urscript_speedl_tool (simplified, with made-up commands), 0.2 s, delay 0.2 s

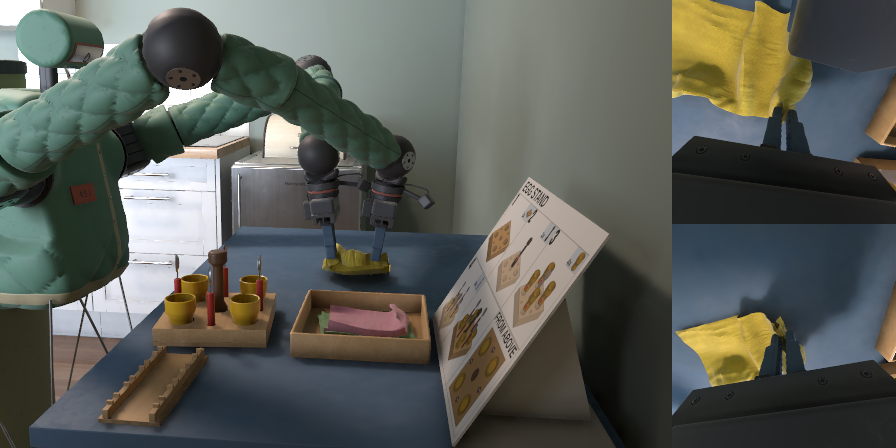R 90 354 1299, -14 99 2, -11 0 -99, 7. L -4 353 1309, 14 99 -1, -10 0 -99, 8. Base. Camera 419, 0 22 98, 100 -2 0

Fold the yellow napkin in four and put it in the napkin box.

right: speedl(in_tool([0.008, 0.064, 0.054, 0.00, 0.00, 0.00]), a=5)
right: rq_move(245)
left: speedl(in_tool([-0.009, 0.065, 0.058, 0.00, 0.00, 0.00]), a=5)
left: rq_move(239)
set_base([0.000, 0.000, 0.00])
